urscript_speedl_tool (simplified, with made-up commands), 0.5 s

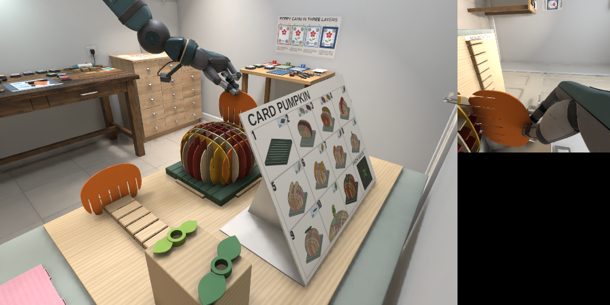R 22 178 677, 64 66 -41, 65 -17 74, 0, tips 15 40 125, 16 53 126, 7 44 66. Base. Camera 1246, 1 47 88, 100 -1 0

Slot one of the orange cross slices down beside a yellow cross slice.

speedl(in_tool([0.077, -0.019, 0.068, -0.01, -0.01, 0.01]), a=5)
rq_move(255)
set_thumb([0.000, 0.000, 0.000])
set_index([0.000, 0.000, 0.000])
set_middle([0.000, 0.000, 0.000])
set_base([0.000, 0.000, 0.000])
